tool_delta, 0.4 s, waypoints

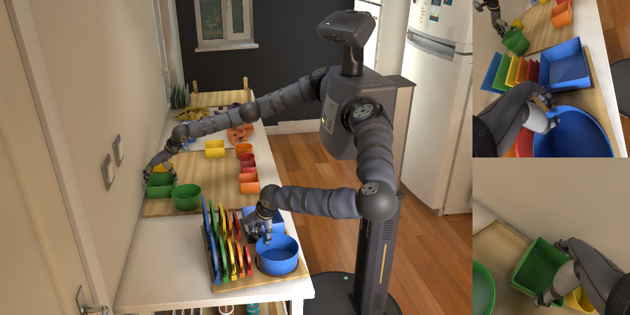R -364 826 1467, 1 100 0, -100 1 -5, 96, tips 15 -15 122, 21 110 122, 4 109 124, -13 109 120, -27 100 105. L 44 831 1045, 12 99 -11, 58 -16 -80, 22, tips 15 -28 124, 24 -65 125, 6 -65 125, -10 -41 64, -22 -40 58. Base. Camera 894, -2 45 89, 100 5 0

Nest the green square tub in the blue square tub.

R500501501500500500499t500511503i500491503m500496501r500498500l499503498 L482519447507502501500t500500500i500500500m500500500r500500501l500501501 B500500500
